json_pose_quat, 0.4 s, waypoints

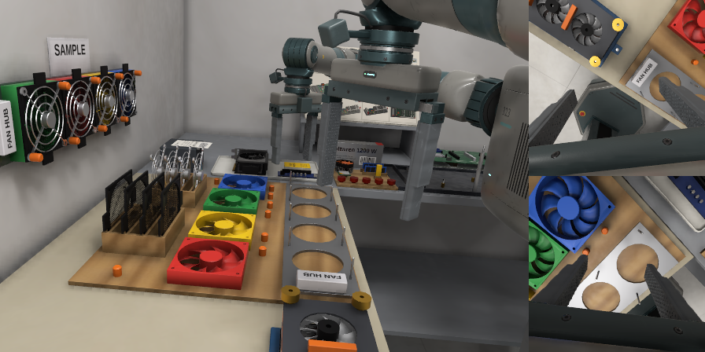R 536 -264 111, -1 0 -100, -82 -57 0, 89. L 447 251 207, 1 0 -100, 68 -73 1, 128. Base. Camera 555 778 385, 5 -95 -30, -100 -7 6
{"right": {"position": [0.536, -0.264, 0.111], "rotation": [0.001, 0.887, -0.462, -0.003], "gripper": 0.089}, "left": {"position": [0.447, 0.251, 0.207], "rotation": [0.003, 0.931, 0.366, 0.005], "gripper": 0.128}, "base": [0.000, 0.000, 0.000]}

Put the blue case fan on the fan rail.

{"right": {"position": [0.583, -0.265, 0.098], "rotation": [-0.002, 0.734, -0.679, -0.001], "gripper": 0.077}, "left": {"position": [0.371, 0.317, 0.225], "rotation": [-0.001, 0.866, 0.500, 0.002]}}
